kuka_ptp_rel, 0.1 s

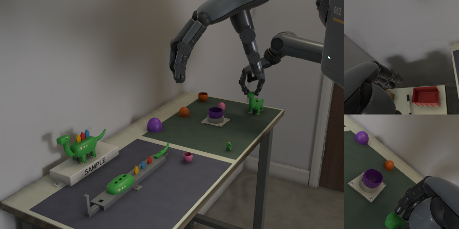R joints -50 14 46 126 52 -60 -7, 168 -596 110, 2 3 -100, 85 -52 0, 21, tips 16 27 124, 25 65 125, 6 65 125, -14 43 57. L joints -50 107 74 134 90 -70 53, 468 276 456, 0 0 -100, -100 0 0, 96, tips 17 13 122, 29 -106 123, 6 -107 125, -18 -107 121. Torso joints 735. Base. Camera 585 879 631, -7 -92 -38, -100 8 0

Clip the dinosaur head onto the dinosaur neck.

R: GRIP(31.5)
R: SET_thumb({thumb_x 0.5, thumb_y -3.3, thumb_z 0.0})
R: SET_index({index_x 0.5, index_y 3.5, index_z 0.0})
R: SET_middle({middle_x 0.0, middle_y 3.6, middle_z 0.0})
R: SET_ring({ring_x -0.1, ring_y -1.1, ring_z 3.0})
